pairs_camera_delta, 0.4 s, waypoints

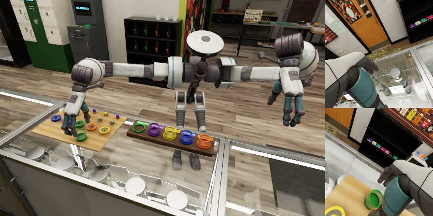R -399 89 942, -2 84 55, -32 52 -79, 84, tips 21 5 153, 30 110 155, 5 110 154. L 459 12 762, -2 84 54, -1 -54 84, 119, tips 21 14 152, 30 -130 154, 6 -130 154. Base. Camera 678, 2 -84 -54

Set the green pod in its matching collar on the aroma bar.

R: position x=-16 y=+1 z=-1 rotation rx=-0.1 ry=-0.1 rz=+0.4 grip=-1 thumb thumb_x=+0 thumb_y=+0 thumb_z=+0 index index_x=+0 index_y=+0 index_z=-1 middle middle_x=+0 middle_y=+0 middle_z=+0 | L: position x=+1 y=+0 z=+0 | base forward=+0 left=+0 turn_left=+0.0
